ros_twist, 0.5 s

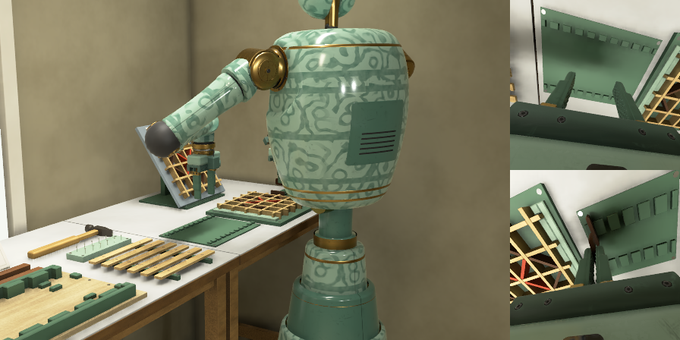R 481 -138 68, 1 0 -100, 35 -94 1, 5. L 272 286 113, 0 0 -100, 47 -88 0, 60. Base. Camera -1448 1176 569, 83 -52 -20, -53 -85 0

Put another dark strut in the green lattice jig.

right_twist: {linear: {x: -0.175, y: 0.099, z: 0.005}, angular: {x: 0.00, y: 0.01, z: -0.71}}
right_gripper: {position: 0.000}
left_twist: {linear: {x: 0.000, y: 0.000, z: 0.000}, angular: {x: 0.00, y: 0.00, z: 0.00}}
left_gripper: {position: 0.060}
cmd_vel: {linear: {x: 0.000, y: 0.000}, angular: {z: 0.000}}
